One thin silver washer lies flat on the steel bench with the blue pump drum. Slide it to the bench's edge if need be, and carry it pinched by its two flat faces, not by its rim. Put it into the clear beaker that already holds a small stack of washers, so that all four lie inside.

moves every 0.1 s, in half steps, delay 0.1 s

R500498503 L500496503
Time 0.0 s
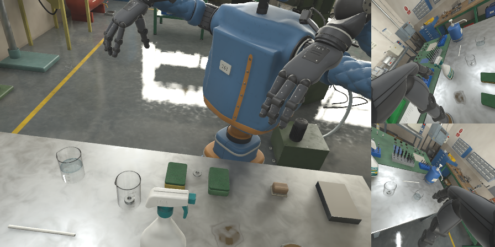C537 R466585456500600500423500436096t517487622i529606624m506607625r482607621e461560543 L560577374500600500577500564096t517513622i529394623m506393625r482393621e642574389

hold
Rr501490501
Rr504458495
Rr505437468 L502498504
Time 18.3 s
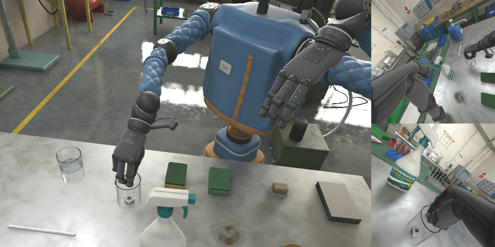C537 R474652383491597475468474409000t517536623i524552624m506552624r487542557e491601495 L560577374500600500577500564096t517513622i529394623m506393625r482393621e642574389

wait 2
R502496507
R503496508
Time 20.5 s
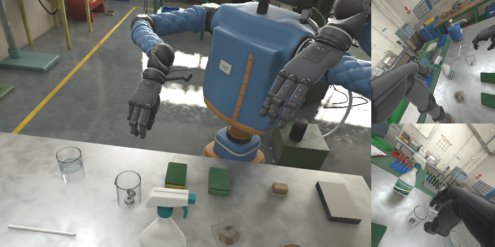C537 R482624407491596475467474409042t517517624i526576625m506576625r487540566e468588516 L560577374500600500577500564096t517513622i529394623m506393625r482393621e642574389

hold
hold
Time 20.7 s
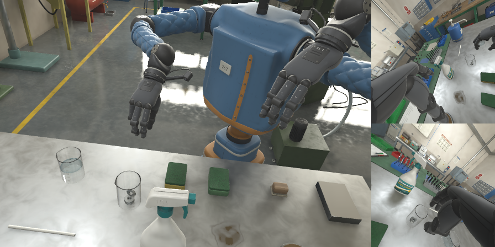C537 R482624408491597476467474409042t517517624i526576625m506576625r487540567e468588516 L560577374500600500577500564096t517513622i529394623m506393625r482393621e642575389

hold
hold
hold
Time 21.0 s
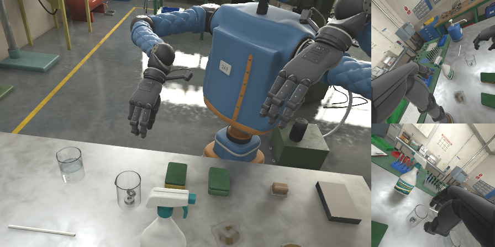C537 R482624408491597476467474409042t517517624i526576625m506576625r487540567e468588516 L560577374500600500577500564096t517513622i529394623m506393625r482393621e642575389

R499498501
hold
hold
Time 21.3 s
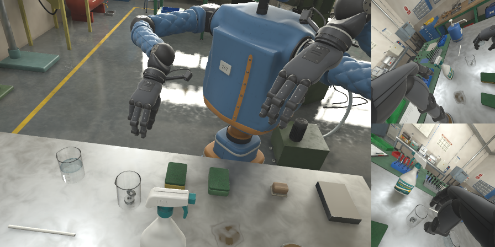C537 R482624407491597476467474409042t517517624i526576625m506576625r487540567e468588516 L560577374500600500577500564096t517513622i529394623m506393625r482393621e642575389

hold
hold
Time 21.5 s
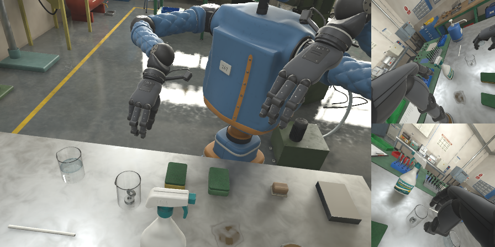C537 R482624407491597476467474409042t517517624i526576625m506576625r487540567e468588516 L560577374500600500577500564096t517513622i529394623m506393625r482393621e642575389

hold
hold
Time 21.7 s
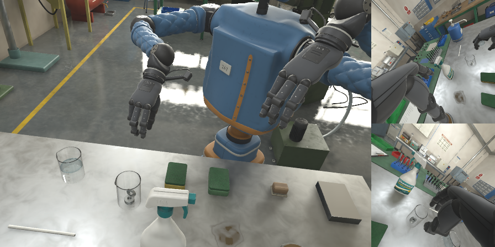C537 R482624407491597476467474409042t517517624i526576625m506576625r487540567e468588516 L560577374500600500577500564096t517513622i529394623m506393625r482393621e642575389

hold
hold
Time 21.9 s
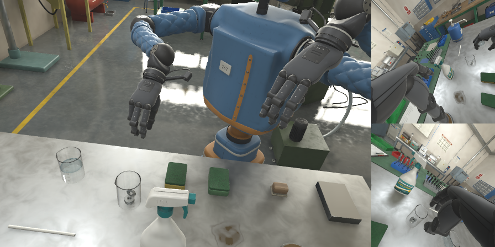C537 R482624407491597476467474409042t517517624i526576625m506576625r487540567e468588516 L560577374500600500577500564096t517513622i529394623m506393625r482393621e642575389

hold
hold
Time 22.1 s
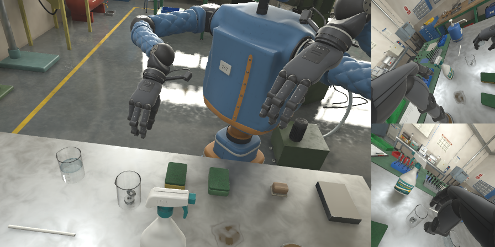C537 R482624407491597476467474409042t517517624i526576625m506576625r487540567e468588516 L560577374500600500577500564096t517513622i529394623m506393625r482393621e642575389

done
